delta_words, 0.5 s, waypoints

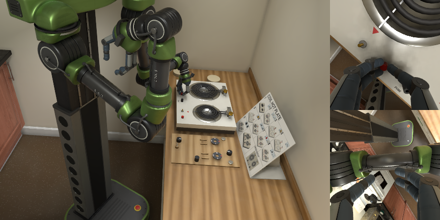R -128 452 797, -40 88 24, 75 47 -47, 40, tips 0 -29 145, 12 28 146, -12 28 146. L 186 1100 1596, -5 100 5, 63 7 -77, 6, tips 0 13 145, 12 -11 146, -12 -10 147. Base. Camera 2049, 4 62 79, 100 -6 0

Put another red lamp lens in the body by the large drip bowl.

R right 0 tipaway 0 open 1t500500500i500500500m500500500 L right 0 open 8t500505500i500495500m500495500 B500500500
